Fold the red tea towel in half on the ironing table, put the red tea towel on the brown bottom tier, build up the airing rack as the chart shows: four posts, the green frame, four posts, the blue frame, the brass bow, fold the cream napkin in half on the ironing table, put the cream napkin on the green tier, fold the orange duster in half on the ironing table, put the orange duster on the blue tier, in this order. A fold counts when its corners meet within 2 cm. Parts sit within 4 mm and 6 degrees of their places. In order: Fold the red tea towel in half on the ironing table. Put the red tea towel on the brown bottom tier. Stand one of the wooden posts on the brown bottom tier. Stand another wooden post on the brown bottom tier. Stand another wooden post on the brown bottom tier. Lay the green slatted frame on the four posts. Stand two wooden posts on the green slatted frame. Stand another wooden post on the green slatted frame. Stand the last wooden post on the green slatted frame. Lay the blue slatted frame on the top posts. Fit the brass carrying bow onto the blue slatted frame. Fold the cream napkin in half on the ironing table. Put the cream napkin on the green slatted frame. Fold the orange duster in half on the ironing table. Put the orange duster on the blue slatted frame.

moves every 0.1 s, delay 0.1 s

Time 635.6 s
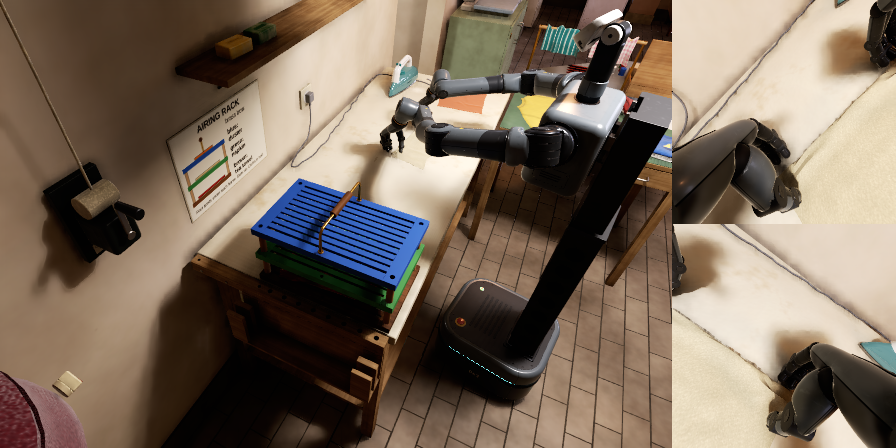C543 R602751680523596483423528557042t517517623i526576625m506576625r485576621e694684644 L565750631522596484569473432043t517483624i526424625m506424625r487460567e581679532

R498498501 L499498501
R498498501 L498498501
R498497501 L498497501
R499496500501500501500 L500496501501501501500
R500494500502500503500 L500494500502501503500
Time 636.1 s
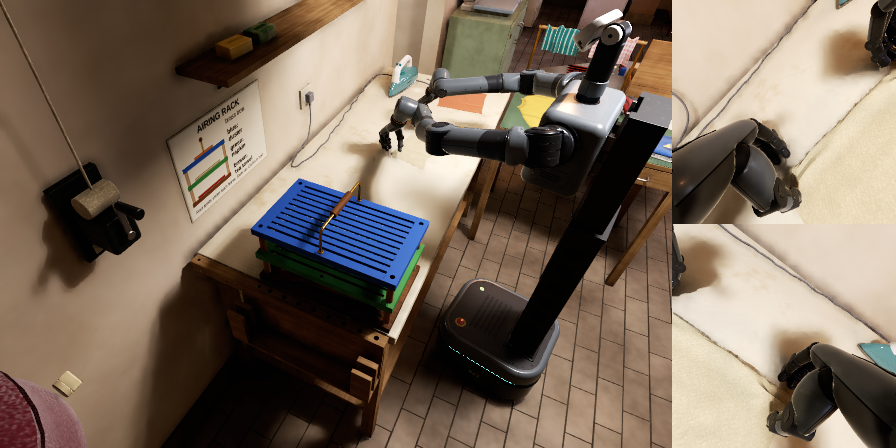C543 R601749681522596484423527558042t517517623i526576625m506576625r485576621e693684644 L564749632521596484568474432043t517483624i526424625m506424625r487460567e581678533

R501492500503500504500 L500492499503501504500
R502488499504499505500 L502489499504502505500e491493490
R503486497505499507500 L504487498505503506500
R505485497505500508500 L505485497505503507500
R505486496505500508500 L505486496505503507500
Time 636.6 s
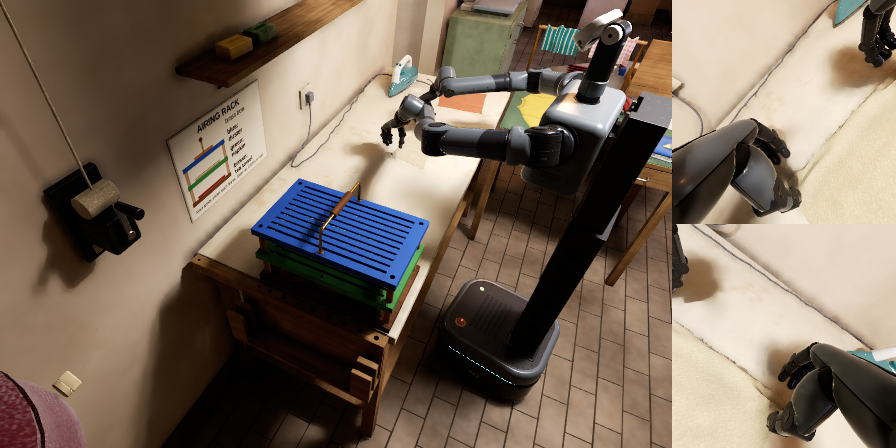C543 R602744681513599491420516558042t517517623i526576625m506576625r485576621e700683645 L565744631512599491568485428043t517483624i526424625m506424625r487460567e577676528

R505488497505500507500 L504488496505503506500
R504490497504500506500 L503491497505502506500
R503493497503500505500 L503493498504502505500
R502496499502500504500 L503496499502502503500
R501499499501500502500 L501498499501501502500
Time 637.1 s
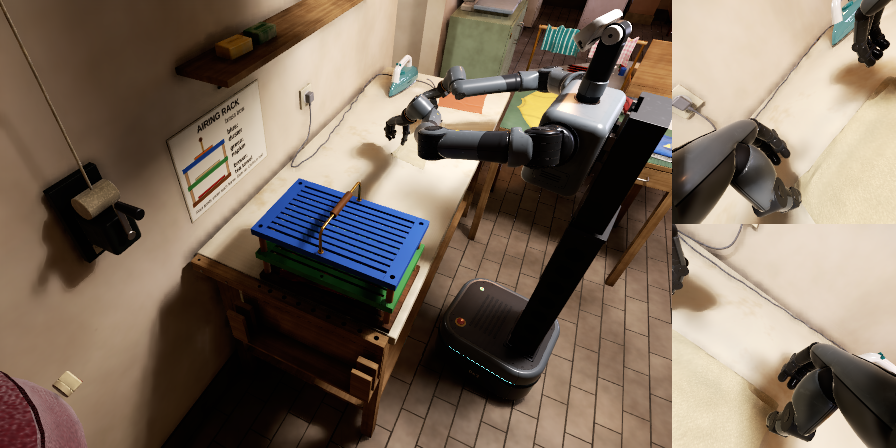C543 R603738679500600499419501559042t517517623i526576625m506576625r485576621e711682645 L566738630500600500565499424043t517483624i526424625m506424625r487460567e573674521

hold
R500500500
hold
hold
R504499499
R510497499
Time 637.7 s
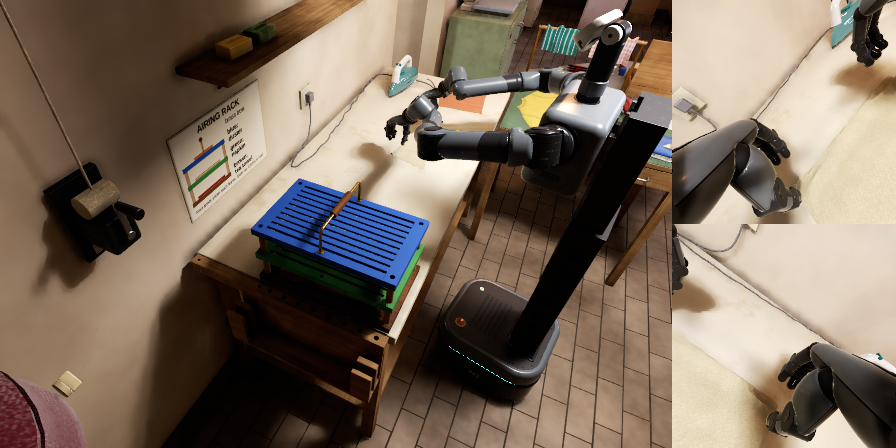C543 R604738679500600500419500559042t517517623i526576625m506576625r485576621e711682645 L566738630500600500565500424043t517483624i526424625m506424625r487460567e573674521

R516496498
R522495497e521487501
R524494496
R525494497
R522495497500500500500
